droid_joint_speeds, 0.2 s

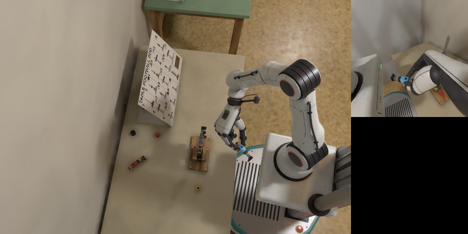R joints 39 22 131 -117 -87 102, 294 -28 260, -53 40 -74, 61 79 0, 4, tips 21 47 176, 23 81 178, 9 64 90, -14 60 80, -31 59 72. Torso joints 589. Base. Camera 404 454 1759, 12 -34 -93, -97 -25 -4

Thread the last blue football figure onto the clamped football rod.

[-0.68, -0.16, -0.12, -0.16, -0.42, 0.19, 1.00, 0.000, 0.000, 0.000, 0.000, 0.000, 0.000, 0.000, 0.000, 0.000, 0.000, 0.000, 0.000, 0.000, 0.000, 0.000, 0.000, 0.000, 0.000, 0.00]
